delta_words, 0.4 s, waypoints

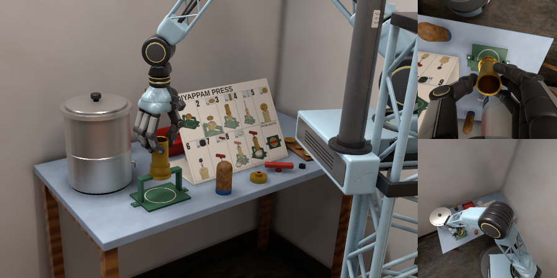R -124 584 1367, 1 100 0, -75 1 -66, 43, tips 0 -31 176, 30 20 176, 0 36 179, -30 20 176. Camera 768, 1 38 92, 100 -3 0

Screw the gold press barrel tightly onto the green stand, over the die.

R left 2 up 2 cw 38 close 15t500514496i500500500m500479495r500499499
